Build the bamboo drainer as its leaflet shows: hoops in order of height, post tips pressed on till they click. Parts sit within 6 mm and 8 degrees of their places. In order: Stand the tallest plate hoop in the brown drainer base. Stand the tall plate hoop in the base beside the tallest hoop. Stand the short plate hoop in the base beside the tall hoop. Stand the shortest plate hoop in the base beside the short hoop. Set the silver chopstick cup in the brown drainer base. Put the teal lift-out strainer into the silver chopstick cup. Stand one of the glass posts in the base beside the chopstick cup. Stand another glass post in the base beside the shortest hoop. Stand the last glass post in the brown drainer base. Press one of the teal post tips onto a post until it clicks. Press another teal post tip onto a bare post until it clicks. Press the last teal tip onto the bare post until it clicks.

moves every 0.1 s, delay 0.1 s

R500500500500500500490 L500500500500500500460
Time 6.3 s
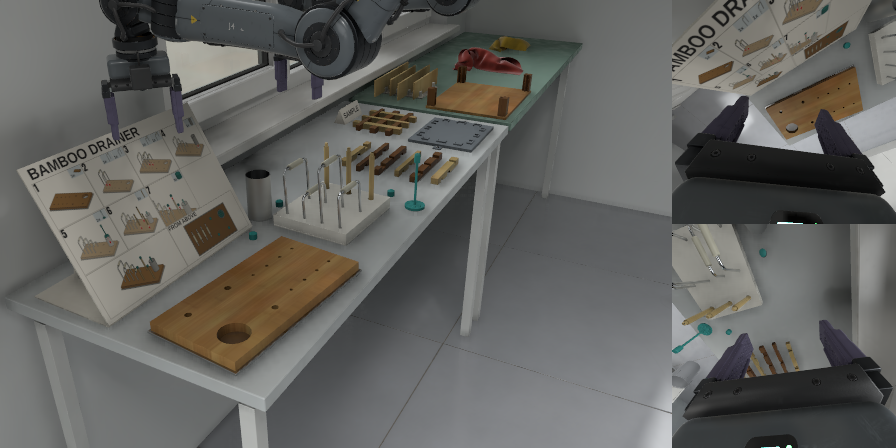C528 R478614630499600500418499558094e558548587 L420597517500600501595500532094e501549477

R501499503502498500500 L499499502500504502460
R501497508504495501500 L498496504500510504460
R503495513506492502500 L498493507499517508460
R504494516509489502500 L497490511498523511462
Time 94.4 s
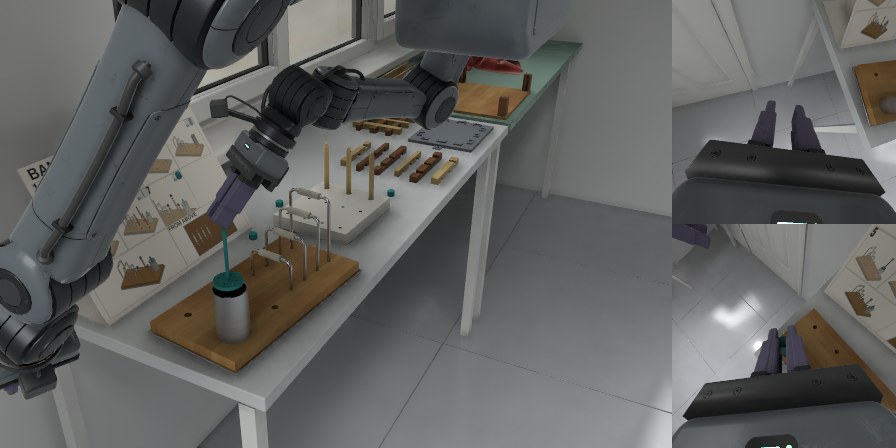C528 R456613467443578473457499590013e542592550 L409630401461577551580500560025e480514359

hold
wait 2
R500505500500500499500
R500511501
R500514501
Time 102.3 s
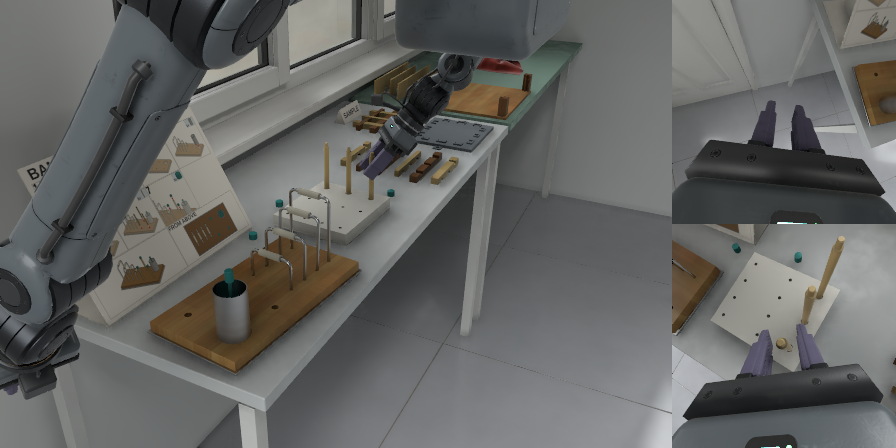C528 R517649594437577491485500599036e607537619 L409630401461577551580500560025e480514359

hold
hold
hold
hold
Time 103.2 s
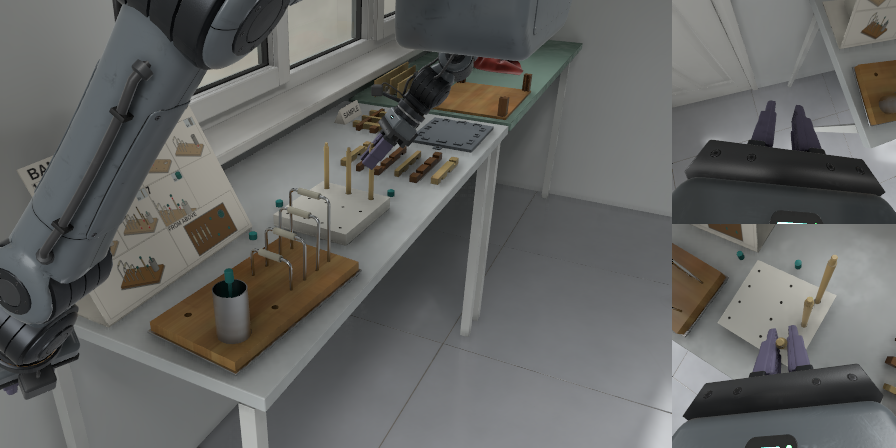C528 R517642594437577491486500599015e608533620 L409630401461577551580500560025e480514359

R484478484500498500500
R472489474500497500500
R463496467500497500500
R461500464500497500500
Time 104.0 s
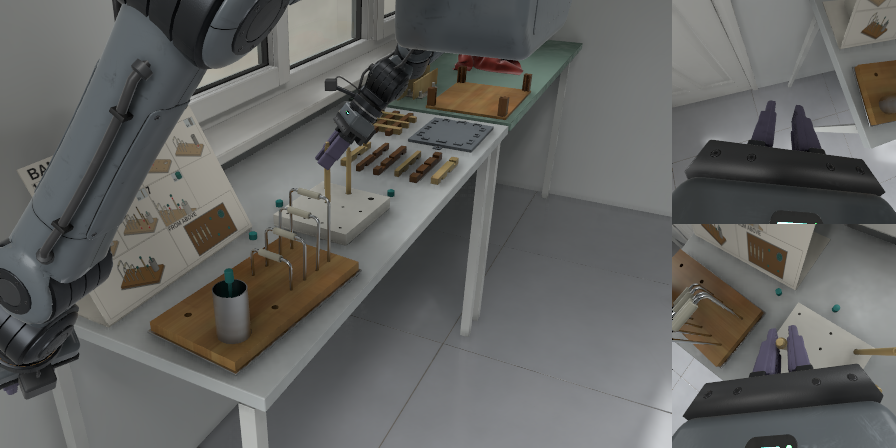C528 R490634569438577485477500597015e597550617 L409630401461577551580500560025e480514359

R461501463500497500500
R462501463500496500500
R464501462500496500500
R466501459500497500500
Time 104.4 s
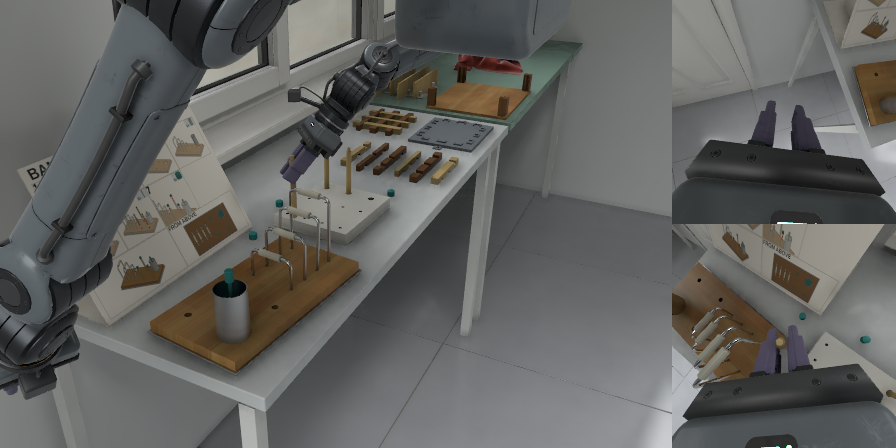C528 R473635552439577482472500596015e581566610 L409630401461577551580500560025e480514359

R467501457500497500500
R470501456500496500500
R473500455500496500500
R475501453500497500500
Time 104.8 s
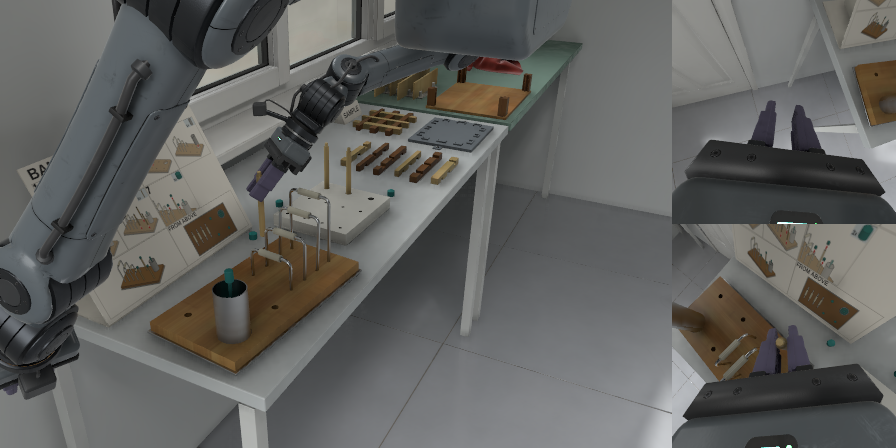C528 R459635533440577479466500594015e564577600 L409630401461577551580500560025e480514359

R476501452500497500500
R476501452500496500500
R477501452500496500500
R477500452500497500500e470507465
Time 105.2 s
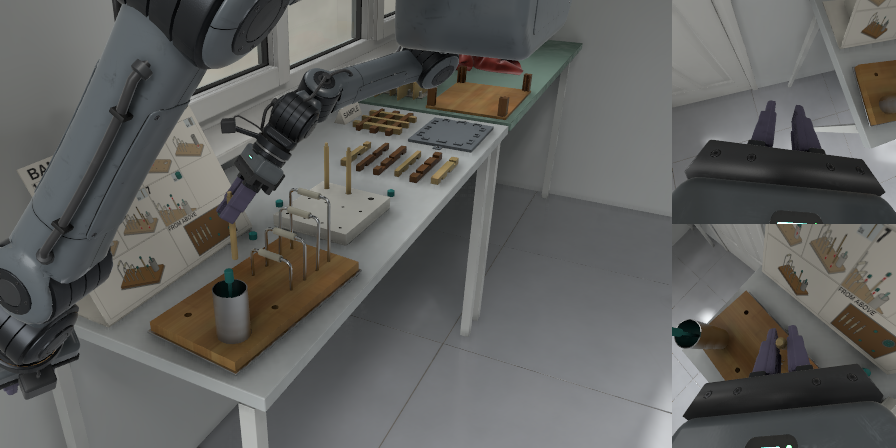C528 R448636511441577476461499592015e548582586 L409630401461577551580500560025e480514359

R477500452500497500500e471505463
R478501452500496500500e470500463
R478502454500497500500e471497464
R481505459500497500500e475496467
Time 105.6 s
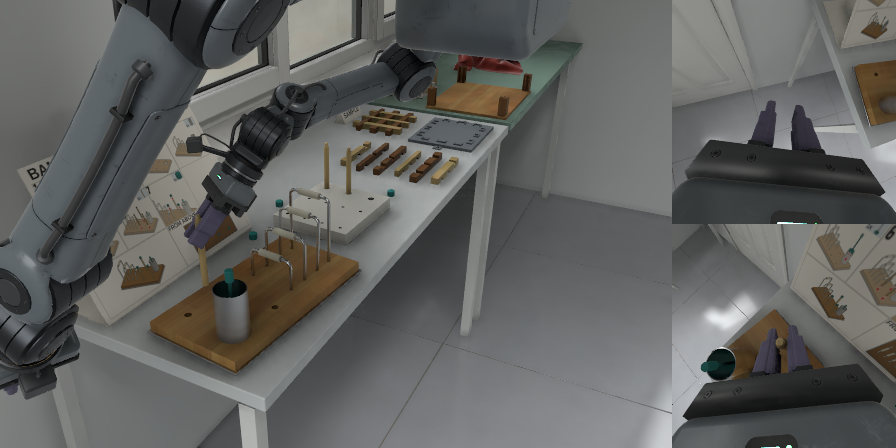C528 R438636489443577473456500590015e534584570 L409630401461577551580500560025e480514359

R488510473e485497477
R494514488
R499511497
hold
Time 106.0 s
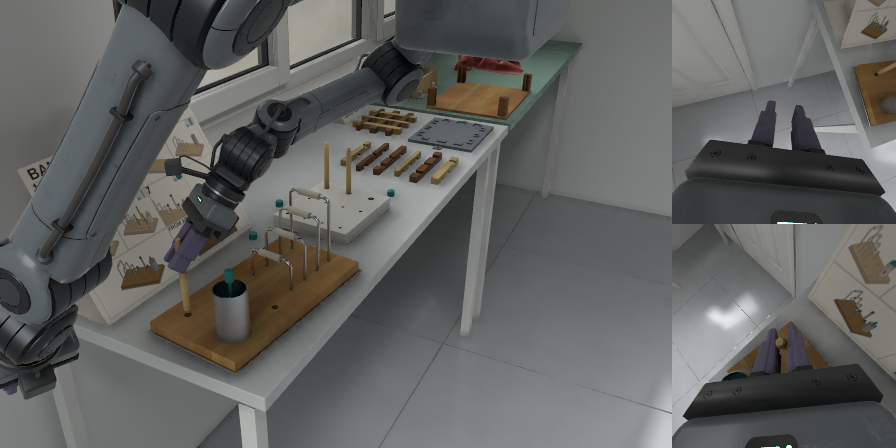C528 R434641479444578472454499589015e526583558 L409630401461577551580500560025e480514359

hold
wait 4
R500501501
R499503501499500500500
R499505501
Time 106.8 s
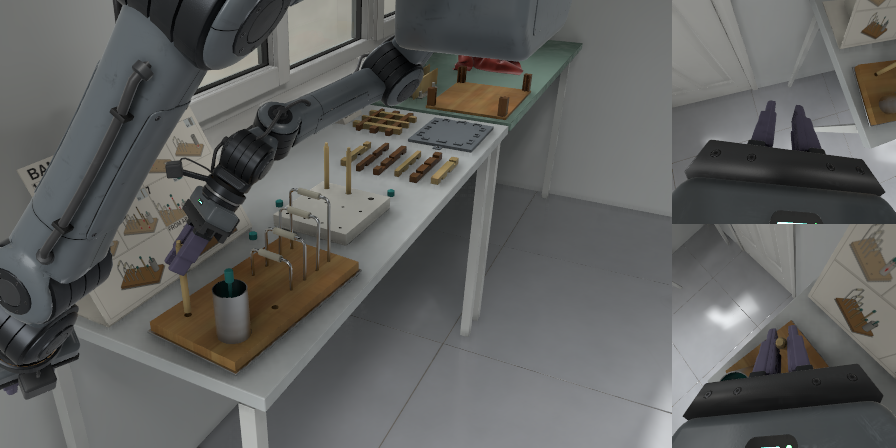C528 R434642479443577471454500589015e526583558 L409630401461577551580500560025e480514359

R500505501
R500505500
R500505500
R500505500
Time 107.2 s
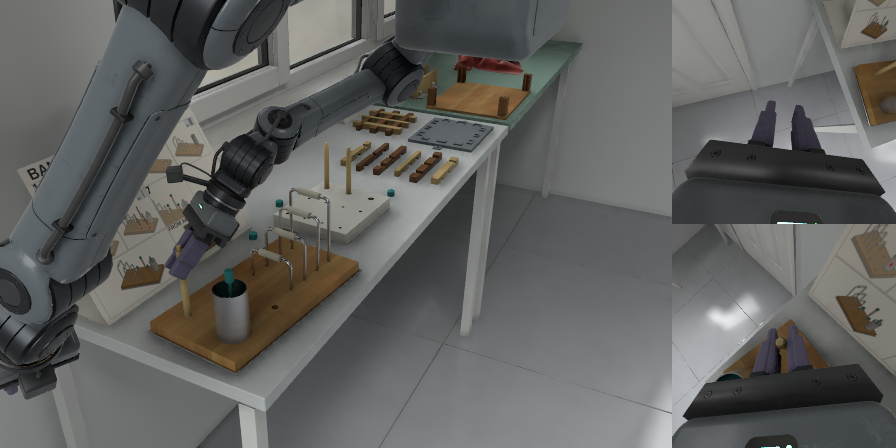C528 R433644480443577471454500589015e527583558 L409630401461577551580500560025e480514359

R500505500
R500505500
R500505500
R500504500
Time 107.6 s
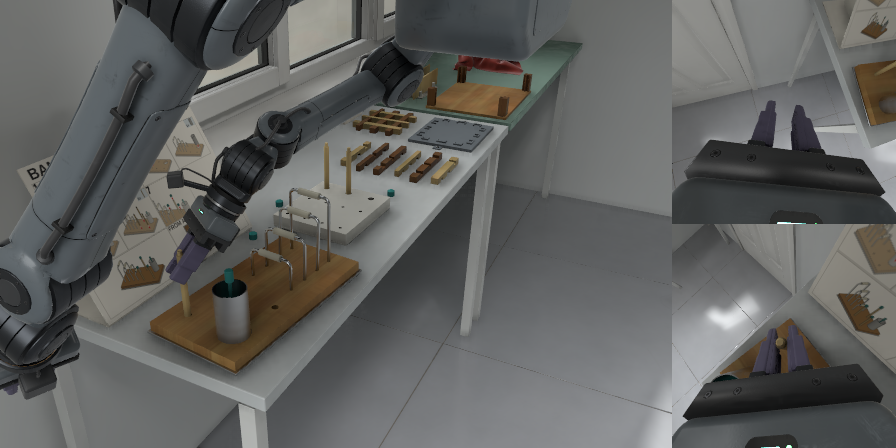C528 R433646480443577471454500589015e526583557 L409630401461577551580500560025e480514359

R500504500
R500504500
hold
hold
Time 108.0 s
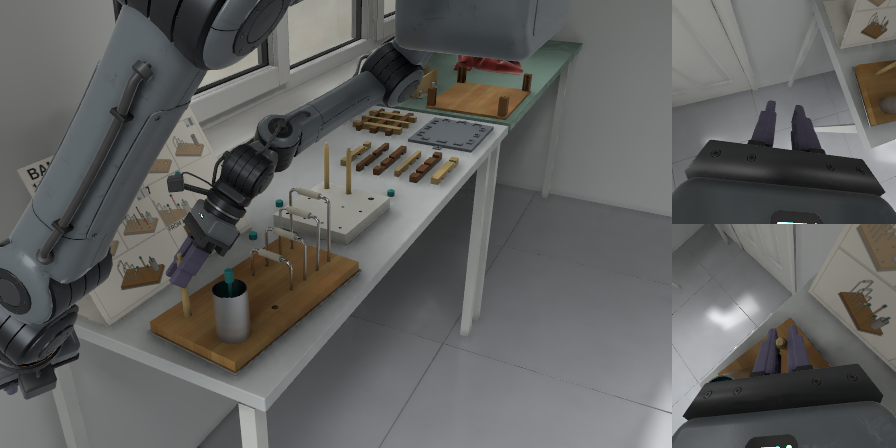C528 R433648479443577471454500589015e526583557 L409630401461577551580500560025e480514359

R501501500500500500515
R501500500
hold
hold
hold
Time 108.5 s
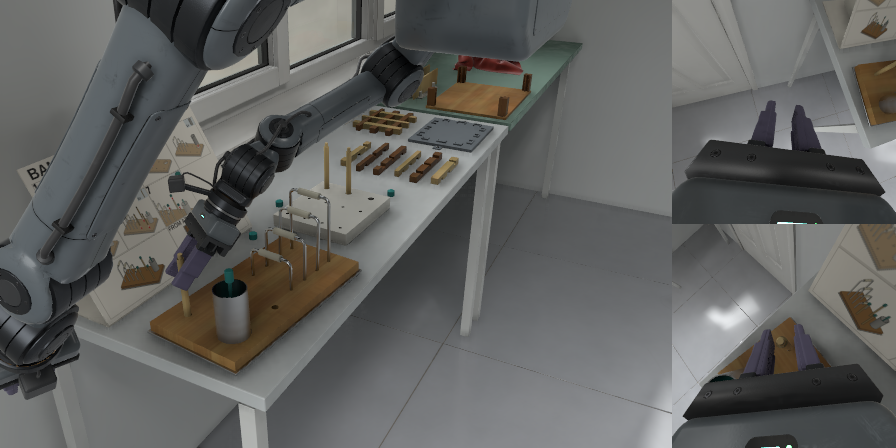C528 R434648480443577471454500589030e526583557 L409630401461577551580500560025e480514359

R506490504
R514480508
R520474511
R523471513500500500506e520505522
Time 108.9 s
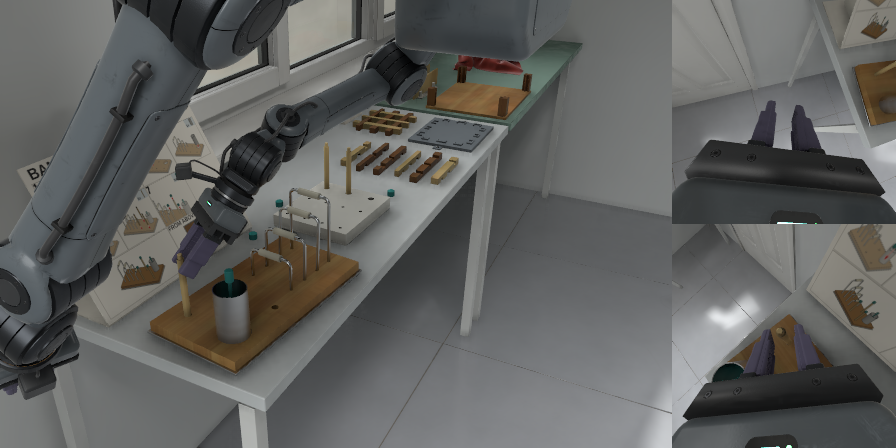C528 R438642482443577471455500589030e529584561 L409630401461577551580500560025e480514359

R524473522500501500500e524505524
R524481532500502500500
R522490542500504500500
R520497548500505500500
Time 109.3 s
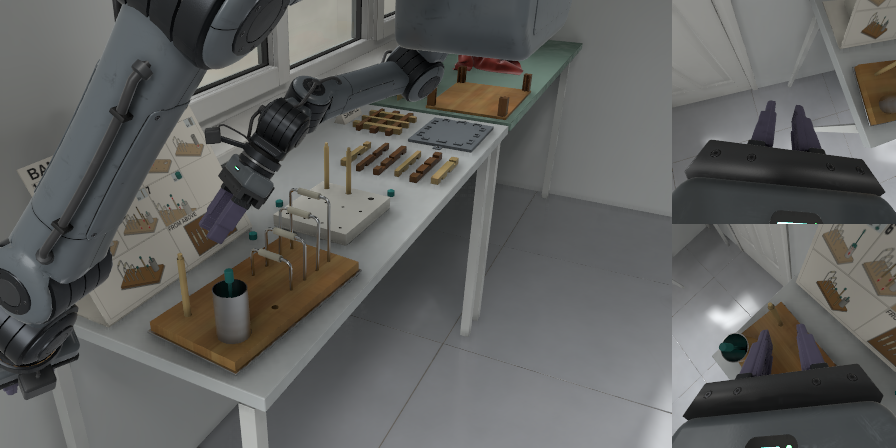C528 R448632493442577472457500590036e539585573 L409630401461577551580500560025e480514359

R519500550500505500500e532496532
R519500550500505499500e534494530
R520500550500505499500e533490530
R519500550500505500500
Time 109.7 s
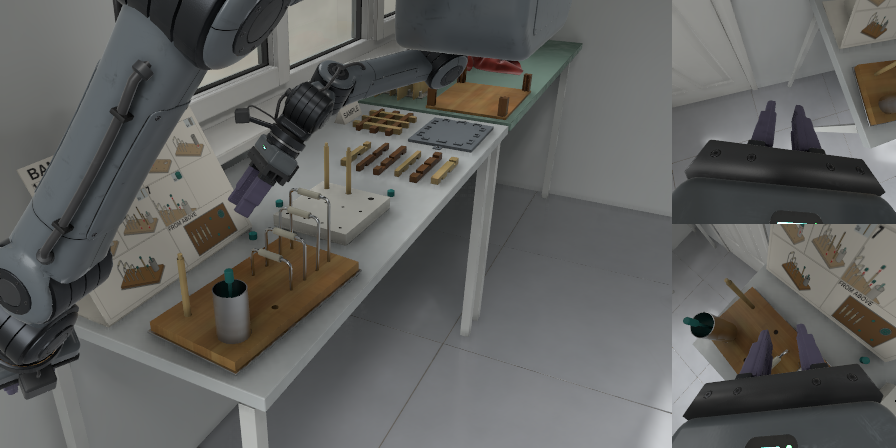C528 R457631516441577477464500593036e552583588 L409630401461577551580500560025e480514359

R520501550500505500500
R521501550500505500500
R522500549500505500500
R524500548500505500500
